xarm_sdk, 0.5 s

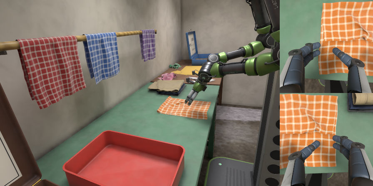R 343 -94 94, 48 -4 -88, 8 -99 9, 33, tips 0 -26 145, 12 24 147, -12 24 146. L 341 96 95, 48 6 -88, -5 -99 -9, 32, tips 0 25 145, 12 -23 147, -12 -24 147. Base. Camera 127 1087 521, 46 -82 -33, -89 -46 -10
right.set_servo_cartesian([342.7, -93.9, 94.4, 174.1, -28.2, 7.4])
right.set_gripper_position(223)
right.move_thumb(0.0, -25.8, 145.5)
right.move_index(11.5, 24.4, 146.6)
right.move_middle(-11.5, 24.4, 146.4)
left.set_servo_cartesian([340.9, 96.3, 94.6, -173.9, -28.3, -5.8])
left.set_gripper_position(213)
left.move_thumb(0.0, 25.2, 145.2)
left.move_index(11.5, -23.5, 146.6)
left.move_middle(-11.5, -23.6, 146.6)
base.move(0.0, 0.0, 0.0)

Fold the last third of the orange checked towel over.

right.set_servo_cartesian([327.4, -102.1, 90.0, 169.8, -21.8, 25.4])
right.set_gripper_position(186)
right.move_thumb(0.0, -23.1, 145.2)
right.move_index(11.5, 22.4, 146.7)
right.move_middle(-11.5, 22.5, 146.5)
left.set_servo_cartesian([325.1, 101.3, 90.1, -169.3, -22.0, -24.1])
left.set_gripper_position(183)
left.move_thumb(0.0, 22.9, 145.8)
left.move_index(11.5, -22.3, 146.7)
left.move_middle(-11.5, -22.3, 146.6)
